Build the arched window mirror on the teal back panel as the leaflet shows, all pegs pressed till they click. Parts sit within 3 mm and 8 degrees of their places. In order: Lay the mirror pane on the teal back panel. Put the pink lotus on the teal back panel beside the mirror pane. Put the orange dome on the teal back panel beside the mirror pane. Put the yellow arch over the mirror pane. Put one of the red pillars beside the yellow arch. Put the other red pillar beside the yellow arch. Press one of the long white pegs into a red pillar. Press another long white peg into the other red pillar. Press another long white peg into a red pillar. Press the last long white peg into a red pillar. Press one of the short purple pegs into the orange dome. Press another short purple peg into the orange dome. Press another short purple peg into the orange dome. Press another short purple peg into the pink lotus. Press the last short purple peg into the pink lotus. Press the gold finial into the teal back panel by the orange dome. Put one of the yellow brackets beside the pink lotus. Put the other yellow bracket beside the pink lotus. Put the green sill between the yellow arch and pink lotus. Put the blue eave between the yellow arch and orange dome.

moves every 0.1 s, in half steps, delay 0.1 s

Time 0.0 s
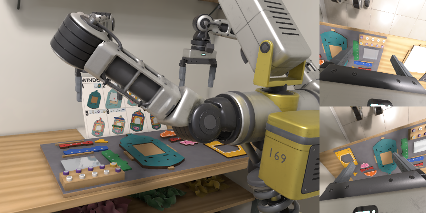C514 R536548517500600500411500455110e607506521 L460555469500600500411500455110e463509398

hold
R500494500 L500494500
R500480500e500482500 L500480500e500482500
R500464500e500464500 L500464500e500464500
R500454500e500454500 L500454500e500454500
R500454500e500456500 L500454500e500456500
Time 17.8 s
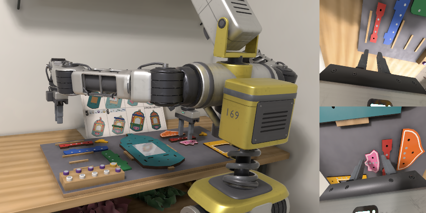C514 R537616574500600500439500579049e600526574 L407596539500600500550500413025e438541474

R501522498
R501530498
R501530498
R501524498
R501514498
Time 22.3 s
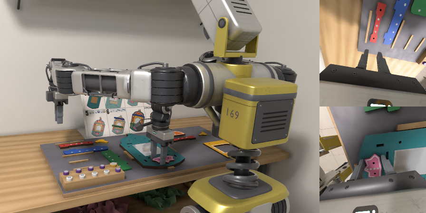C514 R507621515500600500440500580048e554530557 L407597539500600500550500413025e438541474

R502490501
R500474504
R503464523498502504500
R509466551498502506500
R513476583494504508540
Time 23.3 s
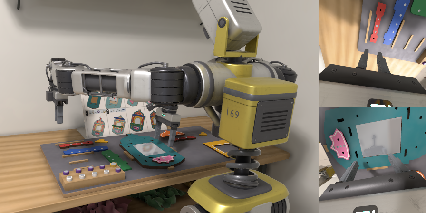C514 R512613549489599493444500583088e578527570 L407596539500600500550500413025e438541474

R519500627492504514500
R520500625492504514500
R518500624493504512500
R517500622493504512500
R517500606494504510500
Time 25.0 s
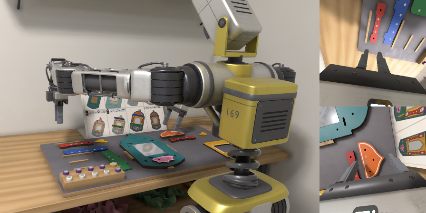C514 R520615599471594483450500587088e596541575 L407596539500600500550500413025e438541474

R501530498498500499500
R501524498
R500514500
R500506500
R500502500500500500460
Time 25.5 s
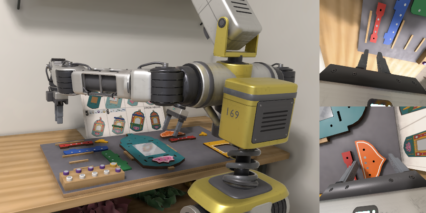C514 R520621599471594482450501587088e594545574 L407596539500600500550500413025e438541474

R500500500500500500460
R500500500500500500460
R500500500500500500490
R500498500500500500490
R498484499500500500490
R493470495
R476462484
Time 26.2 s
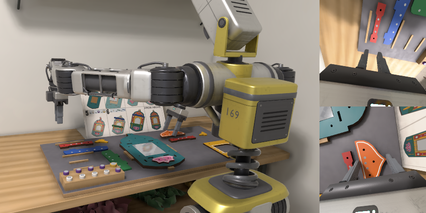C514 R520620599471594482450501586074e594545574 L407597539500600500550500413025e438541474

R456464471
R429478456e453484494
R410492441e432486487
R399500435502500501500e421494481
R399500435e419506475
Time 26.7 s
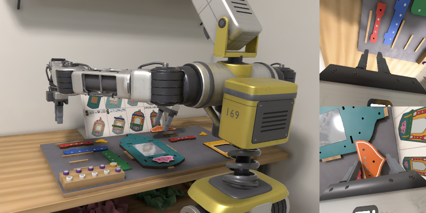C514 R506613589471594482450501586074e585540573 L407596539500600500550500413025e438541474

R405502437e420508469
R415506443
R437516459
R462526476
R484524491
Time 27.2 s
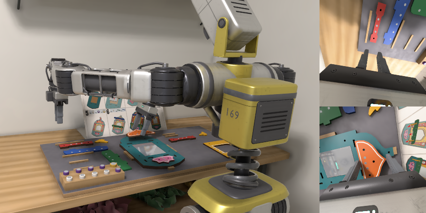C514 R482616573471594483450500586074e563544563 L407596538500600500550500413025e438541474

R494514498
R500506500
hold
hold
R500500500
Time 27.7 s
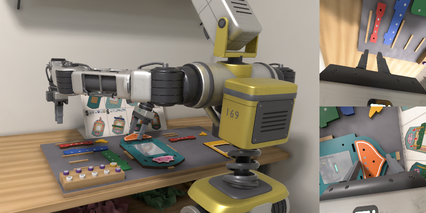C514 R480619573471594483450500586074e563545563 L407596539500600500550500413025e438541474

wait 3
R500506500
R500510500
R500508500
hold
hold
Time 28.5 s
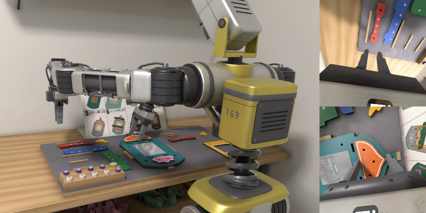C514 R480620573471594483450500586075e562546562 L407596539500600500550500413025e438541474

hold
hold
R502502501
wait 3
R500502500502500501510
R500502500502500501507
hold
hold
R502492501
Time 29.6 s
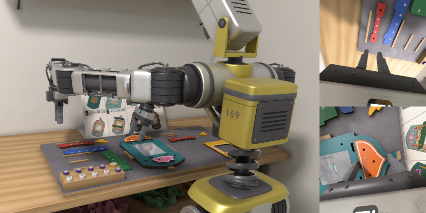C514 R481620573470594483450500587082e563546563 L407596539500600500550500413025e438541474

R504476500
R523466503501500498500
R550466503502500494500
R583478508503500493474
R608490510506500492500
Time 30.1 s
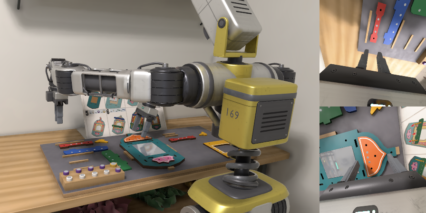C514 R486614573472595484450500587081e568541567 L407597539500600500550500413025e438541474

R624500510507500488500
R627500511505500487500
R627500511505500487500
R629502512505500487500e596470507
R630502510505498487500e595472500
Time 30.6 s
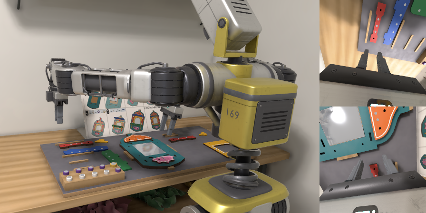C514 R518613576481598490450499587055e594531574 L407597539500600500550500413025e438541474

R627502511505500487500e594474493
R627502511507500488500
R627500511507500488500e601502481
R627500511505500487500e604512473
R623502512505500487500e598520467
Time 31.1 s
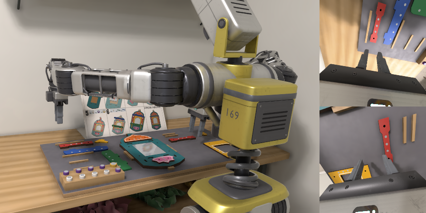C514 R552613579491600496450499587055e621527572 L407596539500600500550500413025e438541474

R602506509505500489500e585522466
R575510507504500491500
R546514504
R521514502
R506510500501500498500
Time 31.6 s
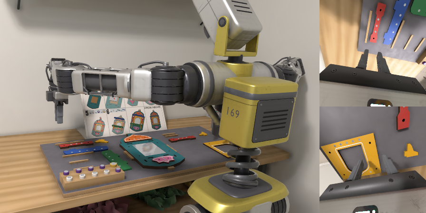C514 R576615581500600500450500587055e640531565 L407596538500600500550500413025e438541474

hold
hold
hold
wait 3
R500510500
R501522498
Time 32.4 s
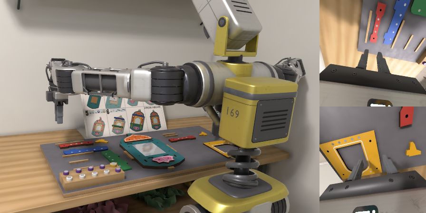C514 R576617581500600500450500587055e640532565 L407596539500600500550500413025e438541474

R501530498
R501532498e499524502
R501524498
R501514498
hold
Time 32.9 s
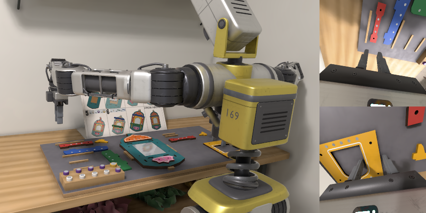C514 R577623581500600500450500587055e639535566 L407597539500600500550500413025e438542474

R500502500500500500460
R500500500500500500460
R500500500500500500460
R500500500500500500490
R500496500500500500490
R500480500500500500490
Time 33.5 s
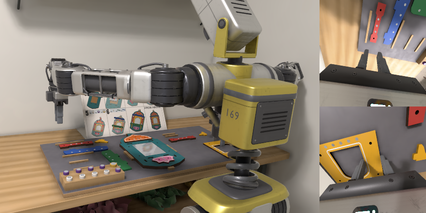C514 R577624581500600500450500587043e639536566 L407596539500600500550500413025e438542474

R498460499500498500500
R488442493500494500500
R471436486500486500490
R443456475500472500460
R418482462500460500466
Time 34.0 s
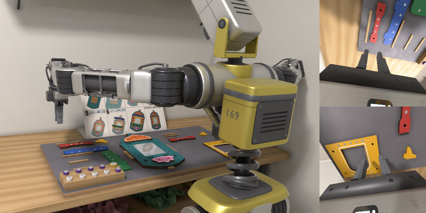C514 R570611578500600501440499580034e637532566 L407596538500600500550500413025e438542474

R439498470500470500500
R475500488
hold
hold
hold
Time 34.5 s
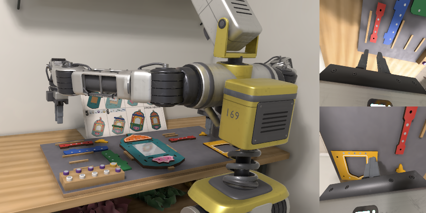C514 R562610574500600501430499572000e630531570 L407596539500600500550500413025e438542474

R511504505500506500500
R523510512500512500540
R541518521500520500540
R554524527500526500540
R550522525498524499516
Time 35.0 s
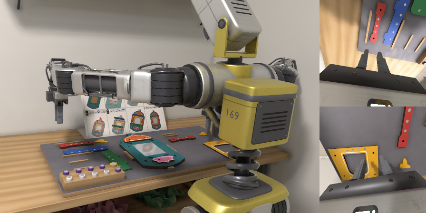C514 R570614578500600500441499581052e637533567 L407597539500600500550500413025e438542474

R538516518498518499500
R523510512500512500500
R512506507
R505502504500502500500
hold
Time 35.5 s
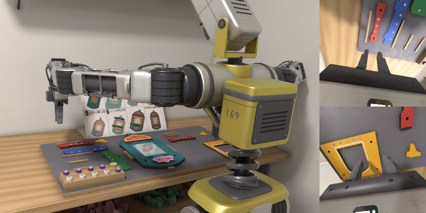C514 R576616581500600500449500586055e641534564 L407596539500600500550500413025e438542474

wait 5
R498498499
hold
hold
hold
R500512500
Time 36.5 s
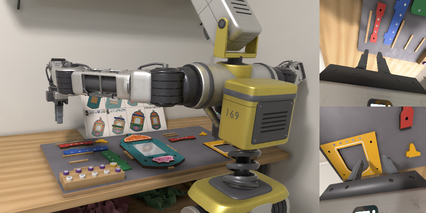C514 R576616581500600500449500586055e641534565 L407596539500600500550500413025e438542474

R502522501
R502530501
R502532501
R500524500502502501500
R500514500
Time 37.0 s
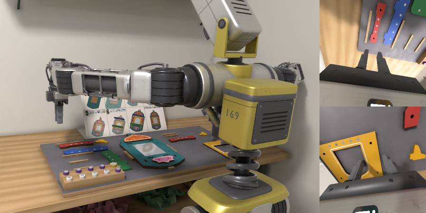C514 R576622581500600500449500586055e639536565 L407596539500600500550500413025e438542474

R500506500500500500500
hold
hold
R501500498500500500460
R501500498500500500460
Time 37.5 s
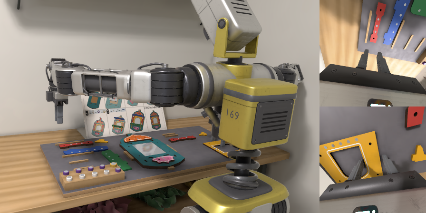C514 R576624581500600500449500586055e639537566 L407596539500600500550500413025e438542474

R500500500500500500460
R500500500500500500490
R500500500500500500490
R500500500500500500490
R500498500
R500490500
R500482500
R500480500
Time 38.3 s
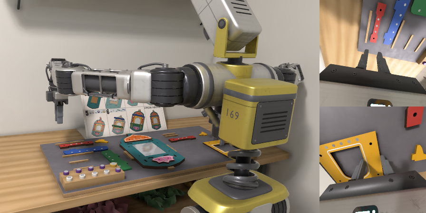C514 R576622581500600500449500586043e639537565 L407596539500600500550500413025e438542474

R500484500
hold
hold
hold
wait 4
R500482500e501488498
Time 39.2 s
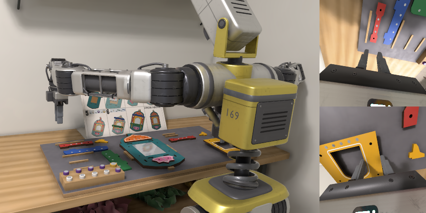C514 R576620581500600500449500586043e640536565 L407596539500600500550500413025e438542474

R498462499
R487446495500494500500
R471444486498486499500
R443460475498474499500
R420484463500462500500
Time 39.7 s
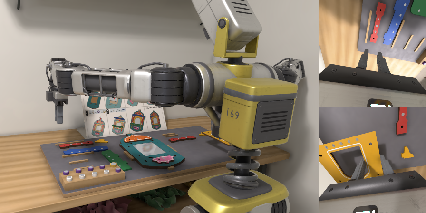C514 R572609579500600500444500583043e640532565 L407596539500600500550500413025e438541474

R408498456500454500500e416488537
R404500454500452500500e404488534
R402498453500452500500e400494528
R402500453500452500500e398500521
R402500453500454500500e400500513
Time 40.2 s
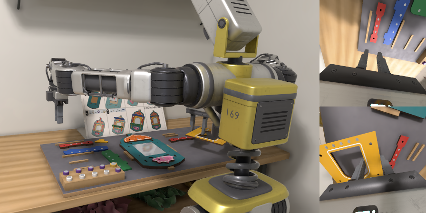C514 R547608567500600500414500551043e617530573 L407596539500600500550500413025e438541474

R402500453499454502500e396504505
R402498453499452502500e399504498
R404500454500452500500
R403500456500452500500
R402498455500452500500
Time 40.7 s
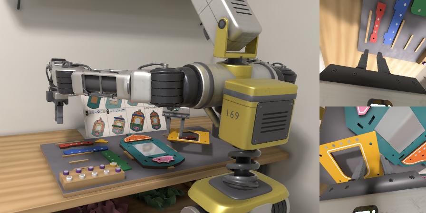C514 R521608554500600500400500509043e589531574 L407597539500600499550500413025e438542474

R402500453499454502500
R402500453499454502500
R404500454500452500500
R408502456500454500500
R424516464502462501500
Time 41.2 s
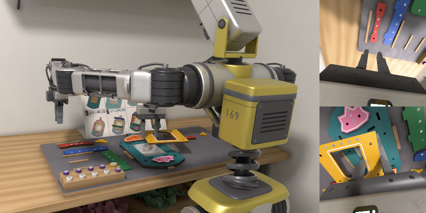C514 R492608540501600499408500462043e559536561 L407596539500600500550500413025e438542474

R443532475501472503500
R470544488499486502500
R489548495500496500500
R498536499
R500520500
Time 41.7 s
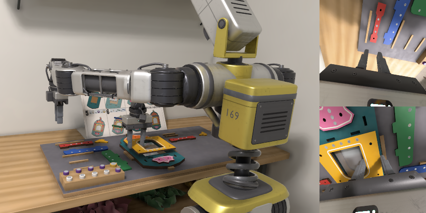C514 R484618536500600500413500450043e551543554 L407596539500600500550500413025e438542474

R501508503
hold
hold
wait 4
R500504500502498501500
R501508498
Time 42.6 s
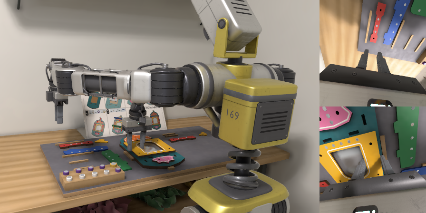C514 R484620537500600500413500450043e551544554 L407596539500600500550500413025e438542474

R501508498
hold
hold
R500500500500500500510 L508514506
R500500500500500500507 L520532510
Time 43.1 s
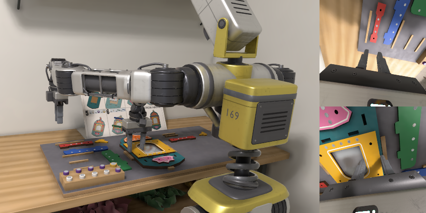C514 R484621537500600500414500449048e551544554 L407597539500600500550500413025e438542474

L535558519
L544574525
L542570524
R502498501 L532552517
R502484501500502500500 L521532513
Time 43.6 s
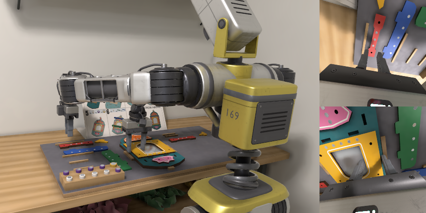C514 R485621537500600500414500449050e551544554 L416612544500600499550500413025e440549476

R506468507500506500500 L510518506
R520464519500516500500
R536470534500530500480 L502502501
R552482552500546500500
R562494560500556500500e564478544
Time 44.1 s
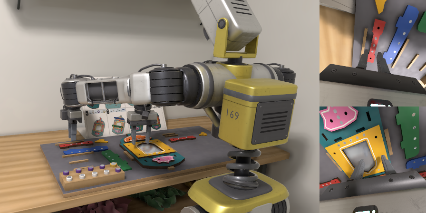C514 R490613542499600500407500464033e556540559 L419616545500600500550500413025e441551478

R567500564500560500500
R568500565498560499500
R568502565498558499500
R568502567500558500500
R566500566500560500500
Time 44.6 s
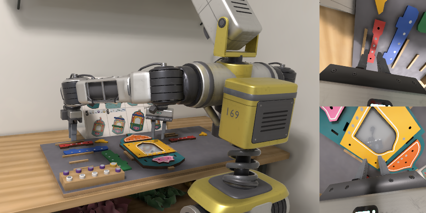C514 R510613561499600500403499524030e578536571 L419616545500600500550500413025e441551478

R567500564500560500500
R567500564500560500500
R567500564501558498500
R566500562499556497500
R561500557498552499500
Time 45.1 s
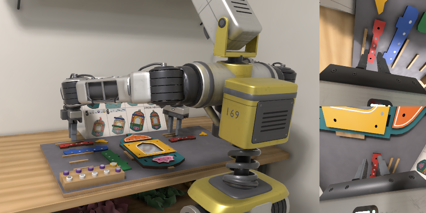C514 R526613577500600500426499568030e593535574 L419616545500600500550500413025e441551478

R548504546500542500500e540494501
R532510533500530500500
R517510518500516500500
R508510508500506500500
hold
